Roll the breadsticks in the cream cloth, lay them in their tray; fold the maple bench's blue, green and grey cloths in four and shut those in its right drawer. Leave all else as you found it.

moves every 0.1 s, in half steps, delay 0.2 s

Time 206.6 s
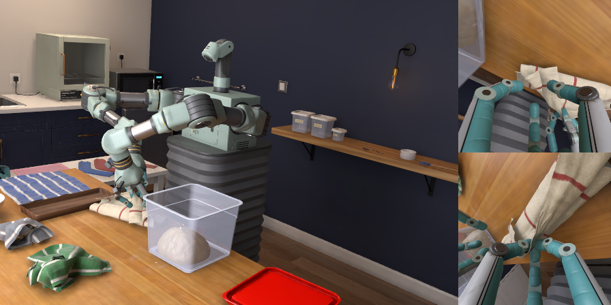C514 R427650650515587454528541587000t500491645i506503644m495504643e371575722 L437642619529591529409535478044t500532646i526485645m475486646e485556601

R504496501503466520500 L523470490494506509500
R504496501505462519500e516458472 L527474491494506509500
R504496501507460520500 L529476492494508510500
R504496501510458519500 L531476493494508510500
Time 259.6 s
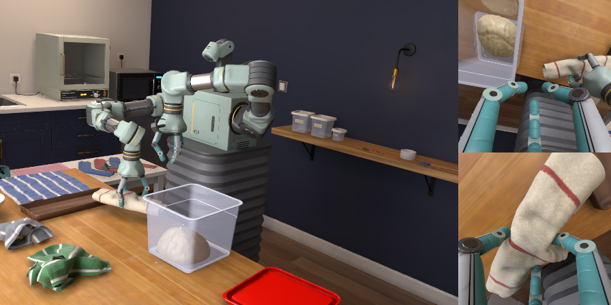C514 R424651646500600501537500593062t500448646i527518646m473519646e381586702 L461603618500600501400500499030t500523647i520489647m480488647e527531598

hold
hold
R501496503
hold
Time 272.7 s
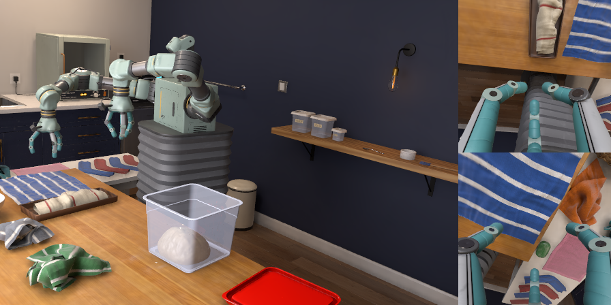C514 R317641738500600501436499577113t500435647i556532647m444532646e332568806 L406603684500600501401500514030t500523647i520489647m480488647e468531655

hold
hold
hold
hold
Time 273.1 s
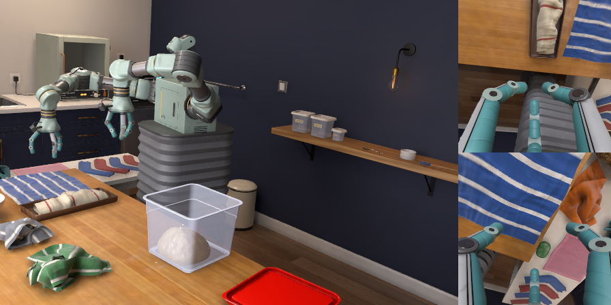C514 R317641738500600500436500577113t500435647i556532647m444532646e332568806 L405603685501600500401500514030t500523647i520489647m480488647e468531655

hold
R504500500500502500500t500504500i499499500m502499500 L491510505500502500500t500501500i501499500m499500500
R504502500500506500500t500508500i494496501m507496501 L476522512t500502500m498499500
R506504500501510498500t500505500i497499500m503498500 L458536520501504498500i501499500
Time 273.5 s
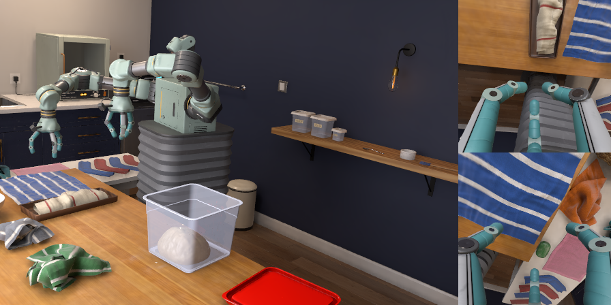C514 R317641738500600501436500577112t500436647i556532647m445532646e332569806 L405603685500600501401500514030t500523647i520489647m480488647e467531655

R507506498503512499500t500503500i496498500m504498500 L445546524503506499500t500502500i502499500
R510506497503514497500i497498500m504498500 L436556526503508499500
R510508496503516497500t500505500i493496500m504498500 L431564528503508499500t500502500m499499500
R512508496503518497500t500508500i496498500m504498500 L426568529503508497500t500501500
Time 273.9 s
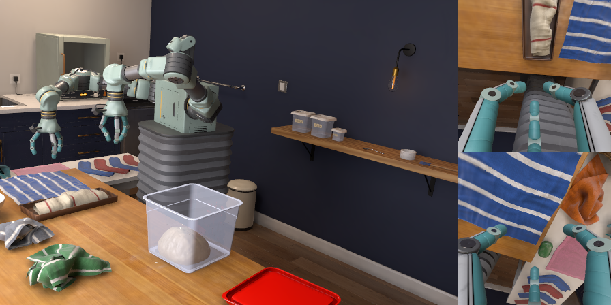C514 R318642738501600502441499580101t500442647i551530647m450529647e332569805 L397610688502600501402501518034t500525647i522487647m479488647e457534656

R512510496503518497500t500509500i494497500m504498500 L423572532505508498500t500501500i501499500m498499500
R512510496503518497500t500507500m504497500 L424574530505508498500t500501500
R512512496505518498500t500506500i493496500m507496500 L424574530504508500500t500502500i502499500m498499500
R513512494505518498500i496498500m504497500 L430570526503506499500
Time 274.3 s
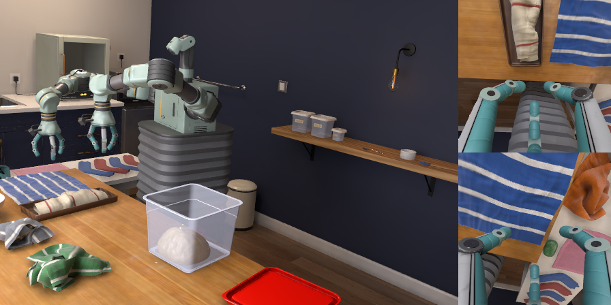C514 R319644737503600503449499586086t500451647i545526647m455526647e332571803 L385622692504600504402503522037t500527647i523487647m477487647e442542659

R513512494505516498500t500505500i496498500m504498500 L437566522503504499500
R511514494505516498500t500505500i496497500m504498500 L446564517503502497500
R511514494505516498500t500505500i496497500m504498500 L449562514506502496500t500501500i501499500m499500500
R513518494506516496500t500505500i496497500m504497500 L452560511506500496500
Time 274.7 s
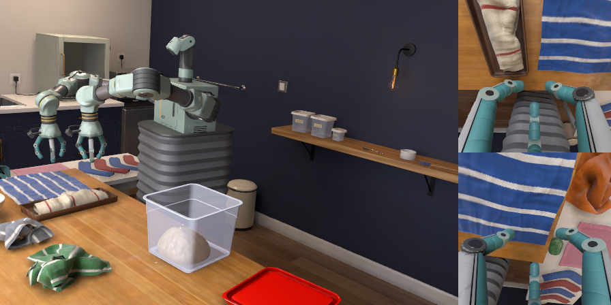C514 R321647736505600506457497590074t500457647i540523647m460523647e332572801 L373633696505600505403504525040t500528647i524486647m476486647e431551664

R514520493507516494500t500505500i495497500m504497500 L452560511506500496500t500501500m499499500
R514522493507516494500t500504500i495497500m504497500 L455558510506500496500i501500500
R512522492509514495500t500505500i495497500m505498500 L458558509507500494500t500501500i501500500m499499500
R514522493508514497500i495497500m505498500 L462554509507500494500
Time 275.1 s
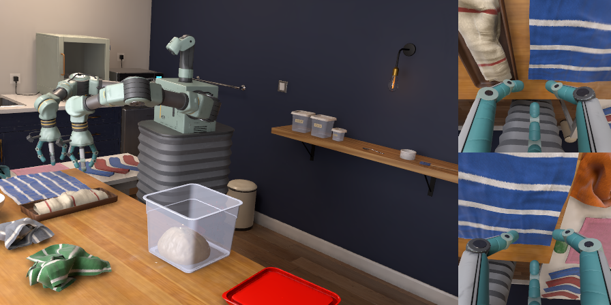C514 R323650735508599509465494594062t500463647i535520647m465520647e333575797 L365644698508599509403506525042t500529647i525485647m475485647e422560668

R513522494508512497500t500505500i495497500m505498500 L469552507t500501500i501499500
R510522496505510498500i495497500m505497500 L476546506503500497500
R508522497503506497500m505497500 L483542504503500497500
R507524498t500504499i495497499m504497499 L493536502
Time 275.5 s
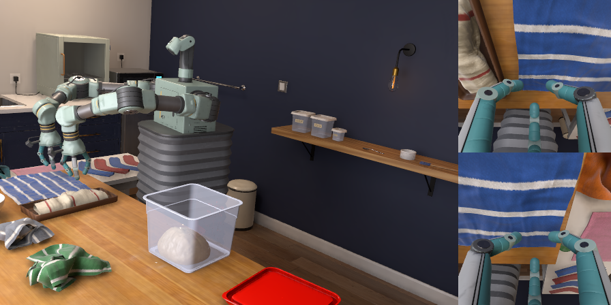C514 R324654734511599512472491596050t500469647i529516647m470517647e334577794 L359652699512599512404508525044t500530647i526485647m474485647e416568673

R504526500t500501500i499500500m502499500 L499534502
R504526501 L502530501
R502526501 L502528501
R504526501t500499500 L504526501
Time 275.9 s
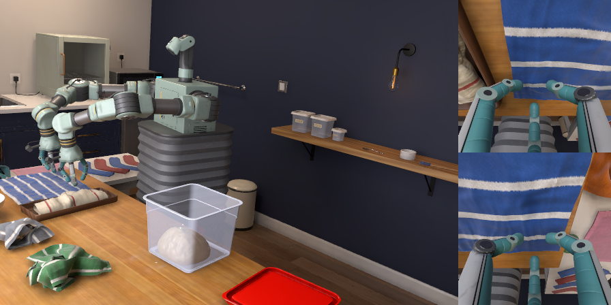C514 R325659734512598513473491596044t500471647i526515647m474515647e334580792 L358659699513598513404509526045t500530647i526485647m474485647e414573674

R502524501 L504522500
R502518501 L504518500
R502514501 L504514500
hold
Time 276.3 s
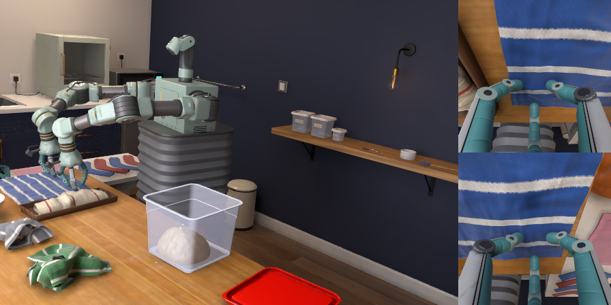C514 R324663734512598513473491596045t500470647i526515647m474515647e335583792 L358663699513598513404509525045t500530647i526485647m474485647e414576675

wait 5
Ri500500499 L504498500
Li501500500
hold
hold
R504500501i500500501 L504500500i501500500
L504502501
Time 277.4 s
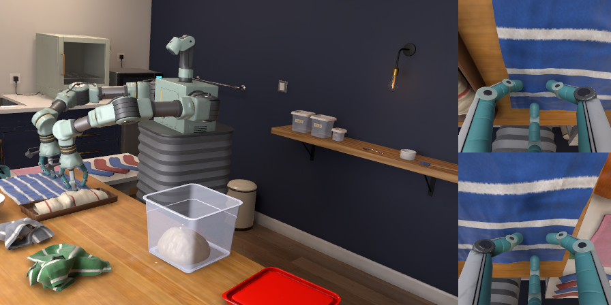C514 R324664734512598513473491596044t500470646i526516646m474515647e335584792 L358664699513598513404509526044t500530647i526485646m474485647e414577675

R508502507 L506502507
R510502513t500499500 L510502513
R512502518 L512502518
R513502522 L515500521
R514500525 L515500523
R514500525t500500501 L515500523
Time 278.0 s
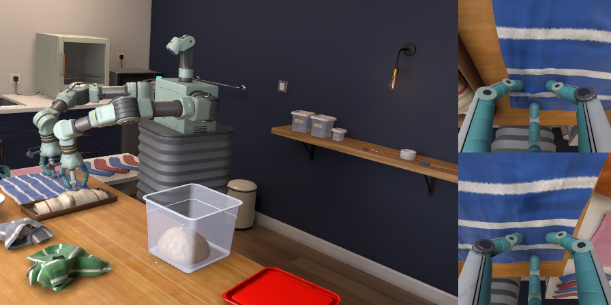C514 R325664735512599513473491596044t500469646i526515647m474515647e334584794 L359664700512598513404509525044t500530647i526485646m474485647e414577674

R515500523i501501500 L513500522
R513500522 L515500523t500501500i501499501
R513502522 L515500523
R513502522 L513500520
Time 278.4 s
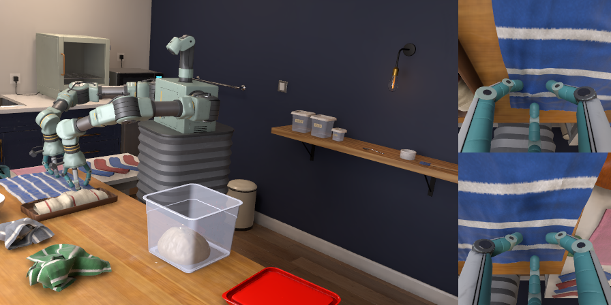C514 R327664738512599512473491596045t500469647i526515647m474515647e333583798 L360664704512598513404509525044t500530647i527485646m474485647e414576674

R510502517 L511502515
Li500499501
hold
hold
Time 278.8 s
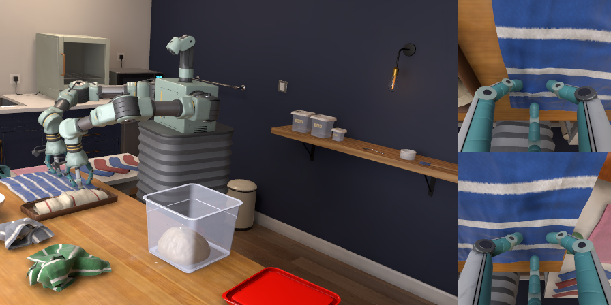C514 R328664741512599512473491596045t500469647i527515647m474515647e332583800 L362664706512598513404509525045t500531647i527485646m474485647e414576674

hold
R507502509 L507502509i500499501
R510502517 L511502515t500499500
R513502522 L515502521
R514502525t500500499 L515500523
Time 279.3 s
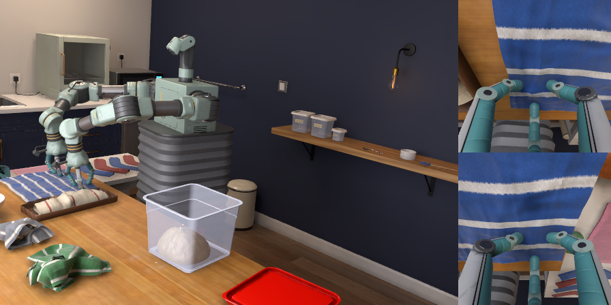C514 R329664742512599512473491596045t500470647i527515647m474515647e332583801 L362664707512598513404509525045t500531647i526485647m474485647e414576674

R514502525 L515500523i501498500
R515500523 L514500525
R515500523 L515500523i502499500
R515500523t500500501 L515500523t500501500
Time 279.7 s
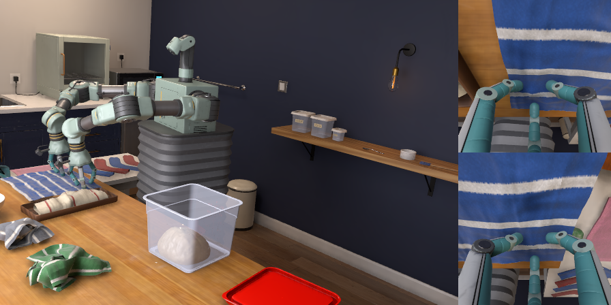C514 R330664746512599512473491596044t500470646i526514646m474515647e332583805 L364664711512598513404509525044t500530646i526484646m474485647e414575675

R515500523 L515500523
R514500525i500501501 L515500523i501500501
R514500525 L514500525
R514500525t500499500 L514500525i500500501
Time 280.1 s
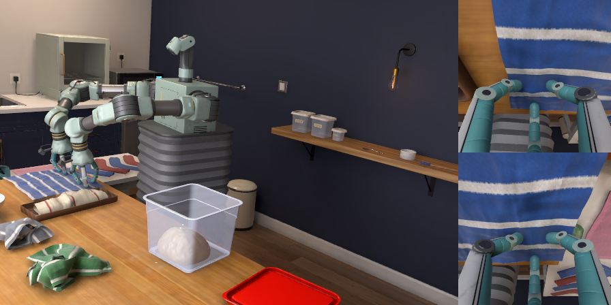C514 R332664749512599512473491596045t500470647i527515647m474515647e331583808 L366664714512598513404509525045t500531646i527484646m474485647e414575675

R513500522 L514500525
R513500522i500501500 L515500523
R513500522 L515500523
R515500523 L515500523
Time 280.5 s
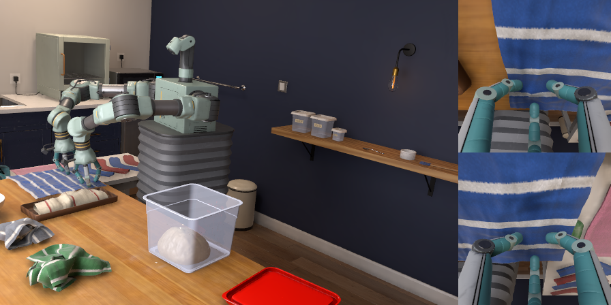C514 R334664752512599512473491596045t500469647i526515647m474515647e331582812 L367664717512598513404509525045t500531646i527485647m474485647e413575675

R514500525 L515500523
R514500525t500501501 L515500523
R515500523i501501500 L516500524
R515500523 L515500523
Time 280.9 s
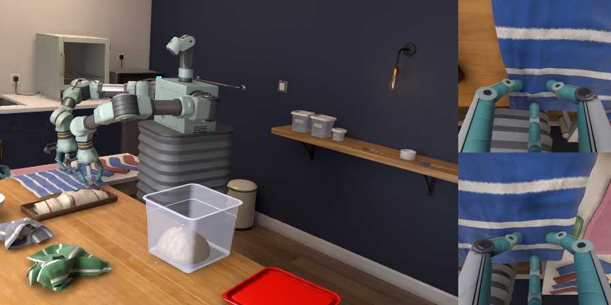C514 R335664756512599512473491596045t500469647i526515647m474515647e331582815 L369664721512598513404509526045t500531646i527485647m474485647e413575676

R515500523i501500500 L515500523e494496509
R513500522i500499500 L513500520e494496509
R510500517t500499500 L511500515e495500507
hold
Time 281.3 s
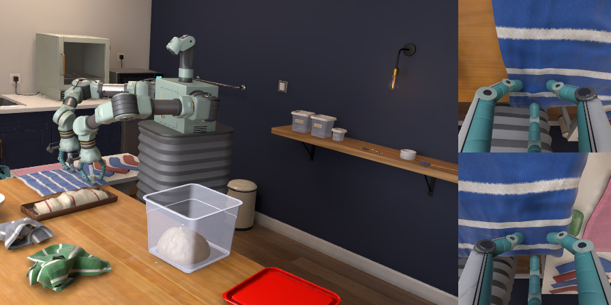C514 R337664759512599512473491596045t500470647i527516647m474515647e330582818 L370664724512598513404509526045t500531646i527485647m474485647e412574677

Rt500499499
hold
hold
Li499500500
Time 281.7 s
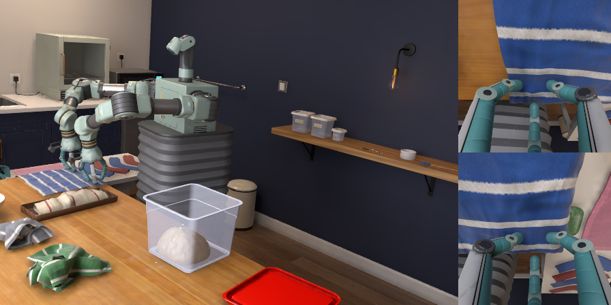C514 R338664760512598513473491596045t500469646i527515647m474515647e330582819 L371664725512598513404509525045t500531646i526485647m474485647e412574677

Ri500501500
R503492499t500501500 L506492502
R503484499 L504484501
R503478499 L504478501i501500500
R504474501t500499500m499500500 L504476501499500502500m499499500
R506478507499500504500i501500500 L509478504497500503500
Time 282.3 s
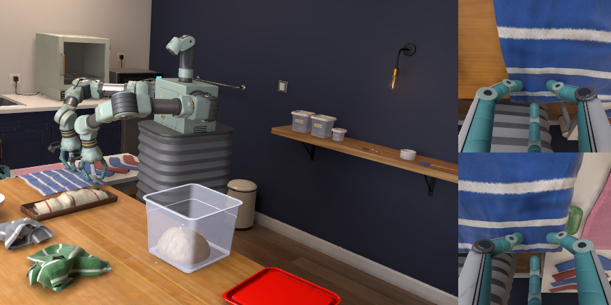C514 R338663760512598513473491596045t500470646i526515646m474515647e330581819 L371663725513598513404509526045t500531646i526485647m474485647e412573677

R507482514495500507500t500498500i501501500m498501500 L516482504495500507500t500501500i502499500m498499500
R509488525489500513500 L525486508489500511500
R509490536483502517500t500498500i502501500 L534490511484500517500t500502500i502499500m498499500
R512492546479500522500 L541492516479500522500
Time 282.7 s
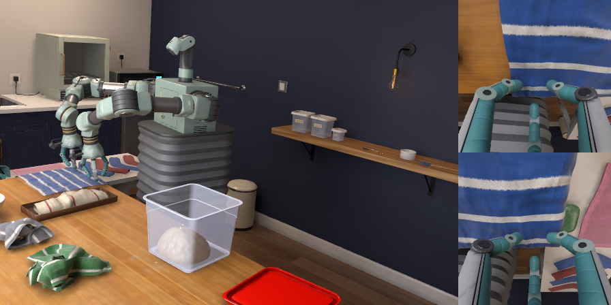C514 R338660762509599510473492596048t500468646i527516647m472516647e331580823 L372660726510599510404507525048t500531647i528484647m472484647e413569677

R513492548478500523500m499501500 L545492518475500525500t500502500i501499500
R512494546477500525500 L542494514477500525500
R509496538477500525500t500499500i501501500m499501500 L536496512477500525500i501499500m499500500
R505500530478500523500 L529500507478500523500
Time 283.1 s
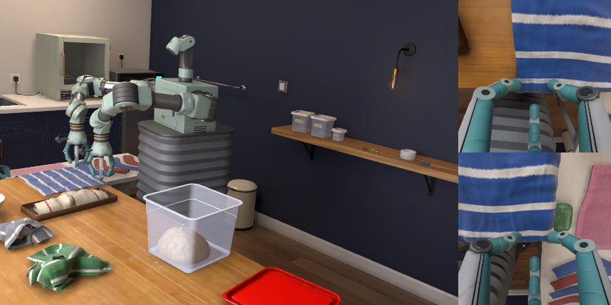C514 R339659769497600498474501596050t500467646i529517647m471517647e332580837 L378659728497600497403498525051t500534647i529483647m471483647e412563679

R504504523478500523500m499500500 L523506503479500522500t500501500
R503510520479500522500 L519512501479500522500
R502516518478500523500t500499500i501500500m499500500 L517516500478500523500t500501500i501500500m499499500
R500518515479500522500 L514520501479500522500
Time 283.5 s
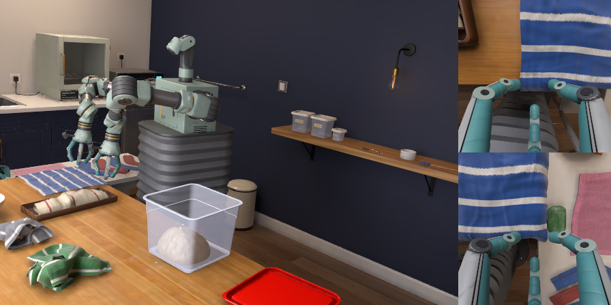C514 R339660773484598486473510596052t500466646i530517647m470517647e335582848 L382660729485598485404489526053t500535647i530483647m471483647e409560685

R501520513479500520500m499501500 L514520503480500522500t500501500
R503518510483500517500 L512520503483500517500
R502514507486500514500 L510516502486500514500
R502508505
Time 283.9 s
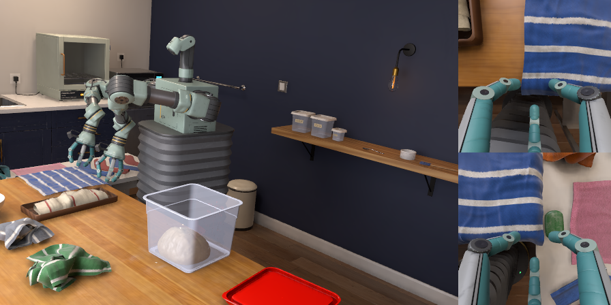C514 R338664775474593474472518594054t500465646i530517647m469518647e338586855 L383663729474593474406481528054t500535647i530483647m470482647e405561692

L505504498496500505500
hold
R503498499499500502500
hold
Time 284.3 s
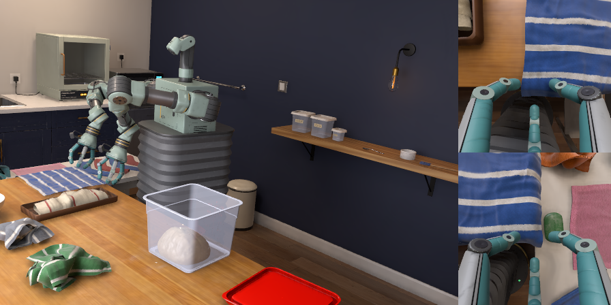C514 R338665776470591471471520593054t500465646i530517647m469518647e339588857 L383665729471591470406479528055t500536647i530483647m470482647e403563696

hold
hold
R503498499497492501500t500497500i503502500m498501500 L502498501499500502500t500501500i502499500m498499500
R501500498497486501500t500496500i504502500m496502500 L503500499499500504500t500503500i503498500m497499500
R501502498495480502500t500495500i504503500m496502500 L503502499496500505500
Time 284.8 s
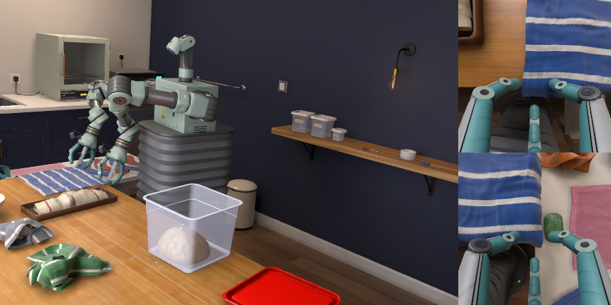C514 R338665776470591471471520593054t500465646i530517647m469518647e340588857 L383665729471591470406479528055t500536647i530483647m470482647e403563696

R501502498495478502500i503502500 L503502499t500503500i503498500m497498500
R501502496495476502500t500496500i504502500m496502500 L503502499497500503500
R500502496495476502500t500496500i504502500 L501502496497500503500t500503500i502499500m498498500
R500504496494478504500t500495500i505503500m495503500 L501502496496500505500t500502500
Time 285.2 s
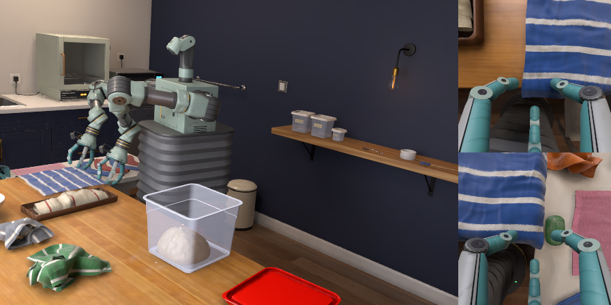C514 R337666775473590465461522589064t500460646i535520647m465520647e341588861 L383665729469590469407478529062t500539647i534481647m466481647e402563697

R499504497494478504500i503502500 L501502496496500505500t500503500i502499500m498499500
R501504498494478504500t500495500i504503500m495503500 L503502499496500505500i502499500
R499502497494478504500i503502500 L503502499496500505500t500503500i503498500m497499500
R499502497493478506500t500495500i505503500m496503500 L503502499
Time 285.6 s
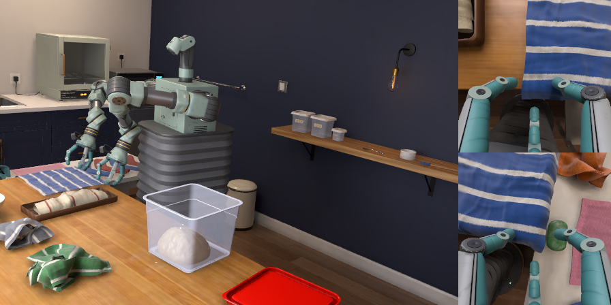C514 R337667774476588459449524583075t500454646i539523647m461523647e343588863 L383666728467588467407476529067t500542647i535480647m465479647e401564699

R500502496491478505500 L503502497497500503500t500503500i503498500m497498500
R501502496491478505500t500495500i505502500m495503500 L501502496496500505500t500502500
R500502496493480506500 L501502496e497508501
R496500488496486505500i502501500 L497500492e502514490
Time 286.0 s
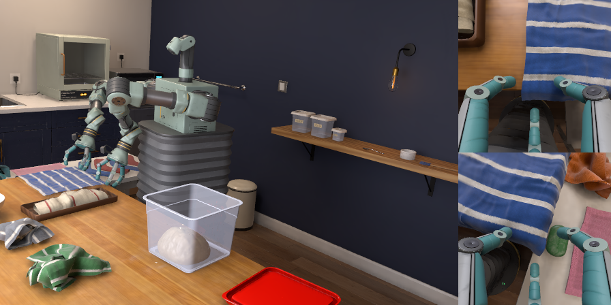C514 R337667774479586453439526575085t500449646i544526647m456526647e344588866 L383667728465587465408475530073t500545647i538478647m462478647e401565700

R495500481 L492498488e506514479
R494498472 L487498484e508510475
R490498470 L486498481e507506481
R490496470 L484498481e507502481
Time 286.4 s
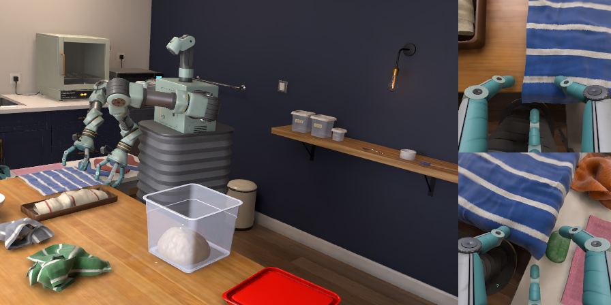C514 R336668772481584450433526569091t500446646i546527647m453527647e344589865 L382667727464586464408474530075t500546647i539477647m461477647e401566698

R490496470 L486498481e507500483
R492496471 L486498481e507502481
R492496471t500503500i498499500m502498500 L485496483i499500500m501501500
R495496481t500504500i496498500m504498500 L492496488t500496500i495503499m505503499
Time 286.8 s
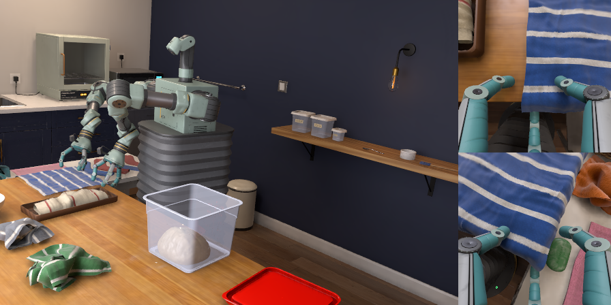C514 R334668767481584450433526569091t500446646i546527647m453527647e341589860 L379667724464586464408474530075t500546647i539477647m461477647e402566695

R499492491503502499500i497499500m502499500 L498494495t500497500i497502500m503502500
R502490501503506499500i498499500m501499500 L503492499501500498500t500497500i497502500m504502500
R504488506503506499500t500506500i493496499m507496499 L506490502t500493499i492505499m508505499
R504488506503506499500t500510499i488493498m512493498 L506490502t500489498i487508497m513508497
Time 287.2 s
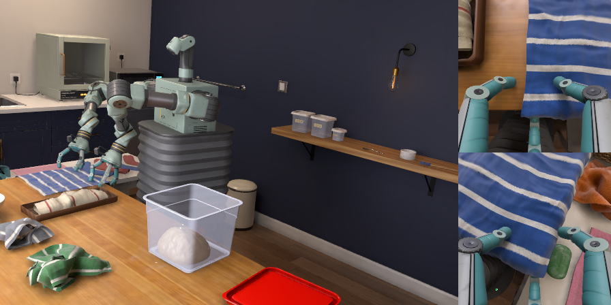C514 R332668764481585450433526570085t500450646i544525647m455526647e340589858 L377667722464586464408474530068t500543647i536479646m464479647e403566694

R504488506503506499500t500509499 L506490502503500499500t500492499i491505498m510506498
R502488505503506499500t500500501i500500501m501500500 L504490501t500495499
R503488503503506499500t500503500i497498500m505497500 L504490501503500499500t500503501i503498502m499500500
R503488503505506498500t500506500i494497500m508496500 L504490501t500502502i505497503m499499501
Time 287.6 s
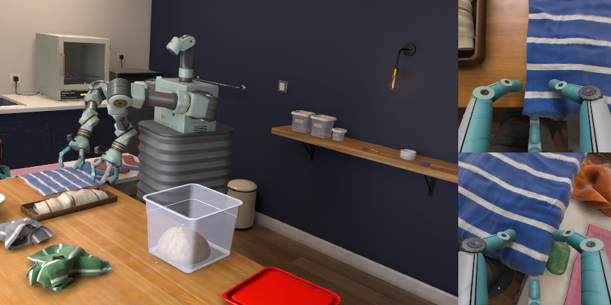C514 R333666766480585452436526573065t500459646i533519645m463521646e340588858 L378666723465587465408475530049t500533645i526485644m470483646e404565693

R504488506505506498500 L504490501503500499500t500500502i503499502
R504488506504506500500t500505499i494497499m508496499 L506492502t500497499i497502499m504502499
R504488506503506499500t500505499i495497499m508495498e497488497 L507492503t500493498i490506497m510506497
R503488503503506499500t500505499i496497499m507495498 L507492503501500498500t500493498i489506497m511507497
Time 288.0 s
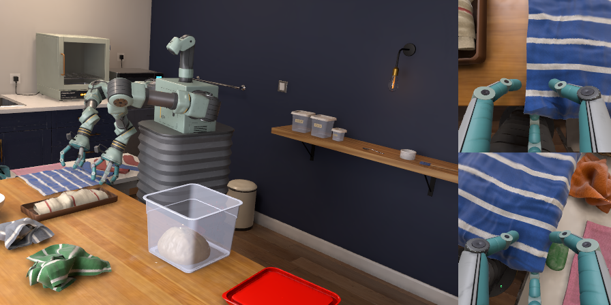C514 R333665766479587455439525575056t500464646i529517645m467519646e340587858 L378665723466588466408475529053t500534647i529483647m469482647e404564693

R503488503503508499500t500504500i497498500m506496499 L506492502501500496500t500497500i495503499m506504499
R503490503504508500500t500503500i497498500m506496499 L504492501503500497500t500497500i497502500m505503499
R505492504505508498500t500503500i497498500 L504496501503500497500t500497500i498501500m505503499
R505496504506510496500t500503500i497498500m505497499 L506498502503500497500i497501500m505503499
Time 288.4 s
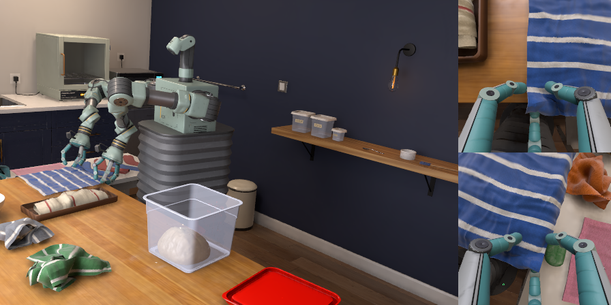C514 R333663768478588457442524578045t500469645i524514645m472516645e340586858 L379664724467588467407477529036t500528645i520489644m476487645e404563692

R505498504506510496500t500503500i497498500m504497500 L506498500504500495500t500497500i498501500
R505498504506510496500t500503500i497498500m504497500 L506498502504500495500i498501500m505502500
R505496504506510496500t500503500i497498500m504497500 L506498502506500496500t500498500i498501500m504502500
R505496504506510496500t500503500i497498499m504497499 L506498502t500498500i497502500m505502499
